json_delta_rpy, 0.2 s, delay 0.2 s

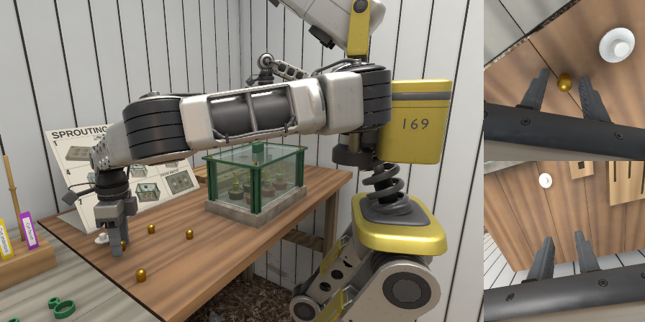R 350 -431 1062, 0 0 -100, 94 -34 0, 29. L 540 238 815, 0 0 -100, 43 -90 0, 42. Base. Camera 86 687 1156, 31 -92 -25, -95 -31 -2

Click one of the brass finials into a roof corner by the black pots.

{"left": {"grip": 0.09}}
